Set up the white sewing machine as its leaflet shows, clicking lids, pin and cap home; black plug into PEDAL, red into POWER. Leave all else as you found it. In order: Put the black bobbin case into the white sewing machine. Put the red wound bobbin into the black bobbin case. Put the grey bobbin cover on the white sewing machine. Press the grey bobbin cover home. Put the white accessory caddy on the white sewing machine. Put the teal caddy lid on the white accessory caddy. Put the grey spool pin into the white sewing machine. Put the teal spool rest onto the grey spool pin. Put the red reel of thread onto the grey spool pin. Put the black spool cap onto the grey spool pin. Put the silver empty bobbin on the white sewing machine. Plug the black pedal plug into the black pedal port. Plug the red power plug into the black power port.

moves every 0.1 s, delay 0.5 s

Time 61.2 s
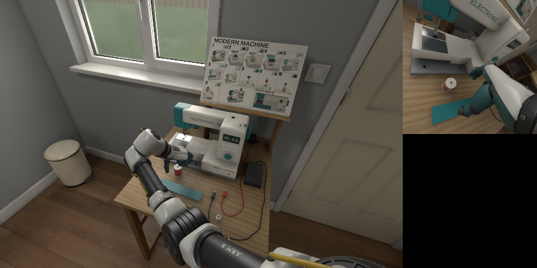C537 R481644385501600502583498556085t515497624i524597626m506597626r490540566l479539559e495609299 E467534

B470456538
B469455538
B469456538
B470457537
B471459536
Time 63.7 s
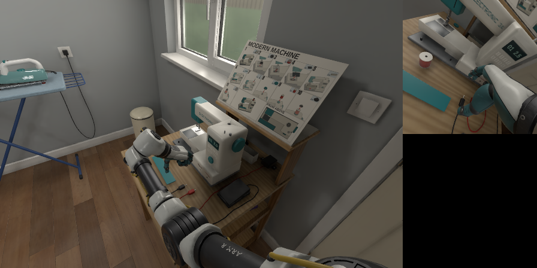C537 R481644385501600503583498556085t515497624i524597626m506597626r490540566l479539559e495609299 E467534

B488483515
B489485513
B490486512
B491488511
B492489510
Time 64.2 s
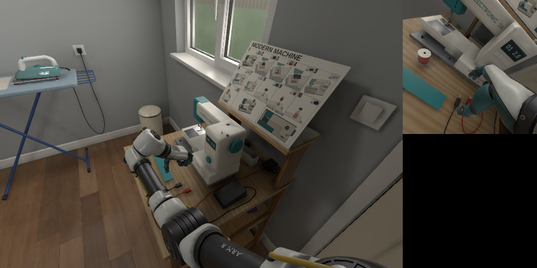C537 R481644385501600503583498556085t515497624i524597626m506597626r490540566l479539559e496609299 E467534

B493491508
B495492506
B496494505
B497496504
hold
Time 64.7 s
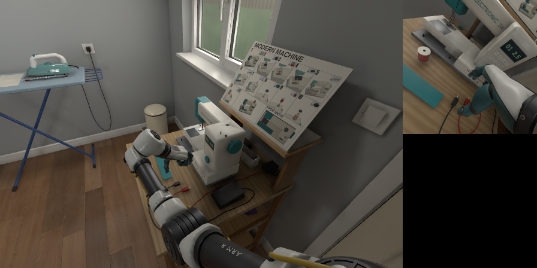C537 R481644385501600502583498556085t515497624i524597626m506597626r490540566l479539559e496609299 E467534

B499499501
hold
hold
hold
hold
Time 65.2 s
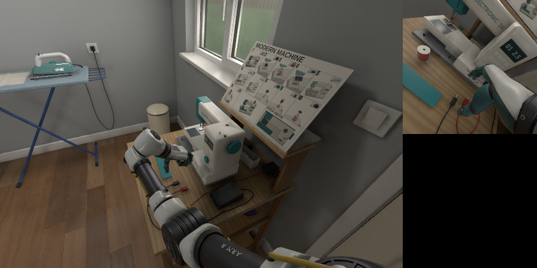C537 R481644385501600502583498556085t515497624i524597626m506597626r490540566l479539559e497609299 E467534

hold
R516496484502501500500t500507501i500489500m500489500
R532493469504502500500
R543493462505503500500t500506500m500495499
R545493466507504501500t500503500m500497500
R549496472509505504500t500503500m500499500
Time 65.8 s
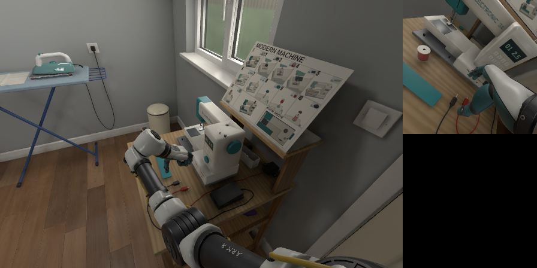C537 R481644385501600502583498556085t515497624i524597626m506597626r490540566l479539559e497609299 E467534

R553499480511506506500t499500500m500499500
R556502491512506507500t500502500i500499500m500499500r500500499l500500499
R556505501513505508500t500499500i500501500r500500501l500500501
R555506506514504508500t500502500i500499500m500498500r500500499l500500499
R555506508514504508500t500502500i500500499m501500500r500500501l500500501
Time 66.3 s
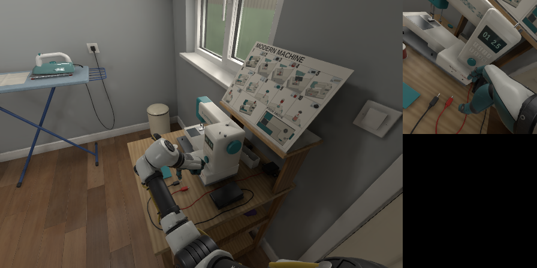C537 R497642372500599510585495553068t515504625i524586626m506588625r490540566l479539559e507623286 E467534

R553507510515504508500i500499500m500499500r500500499l501500500
R553508512516504508500i500501500m500501500r500500501l500500501
R551508513516503508500
R548508513515503507500
R543507512514503506500
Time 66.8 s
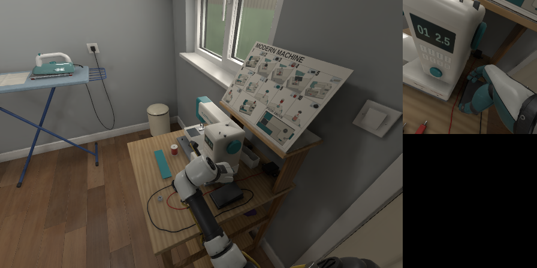C537 R525644370488594532590496544066t515505625i524586626m506586625r490540566l479539559e538633277 E467534

R537506510512503505500
R527504508509502504500
R519503505507501503500
R511501503504501502500
hold
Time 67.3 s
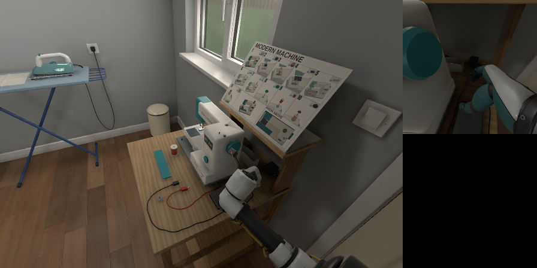C537 R551648378478579557593499538064t515507625i524586625m506586625r490540566l478539560e579623274 E467534

hold
hold
hold
hold
hold
